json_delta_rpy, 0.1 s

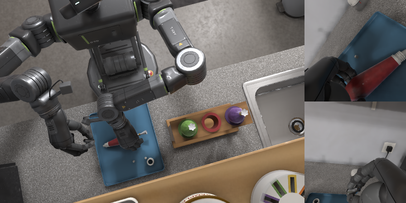R 507 -95 1205, 30 45 -84, 94 -29 19, 6, tips 15 37 124, 24 57 125, 6 60 125, -10 43 56, -22 42 51. L 516 6 944, 0 24 -97, -100 -1 0, 32, tips 16 -24 123, 21 -73 125, 4 -70 124, -12 -68 122, -27 -70 109. Base. Camera 563 91 1913, -17 4 -99, 26 97 -1

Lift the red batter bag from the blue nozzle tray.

{"right": {"grip": 0.00}, "left": {"position": {"x": 0.2, "y": 0.4, "z": 18.0}, "rotation": {"roll": -0.5, "pitch": -0.2, "yaw": 0.0}, "grip": 0.18}}
